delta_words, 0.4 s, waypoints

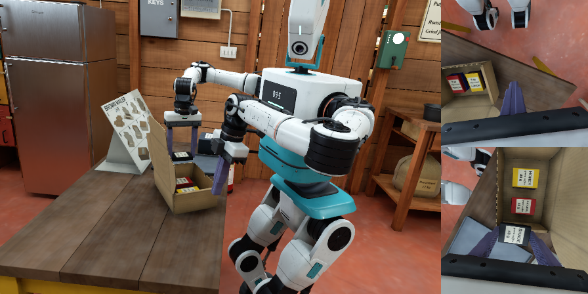R -114 432 1083, 0 100 0, -93 0 -38, 77. L 21 420 797, -17 98 3, 44 10 -89, 0. Base. Camera 541, 3 34 94, 100 -8 0

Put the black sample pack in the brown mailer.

R right 10 down 5 near 71 ccw 4 close 10 L right 0 tipaway 0 B500500500
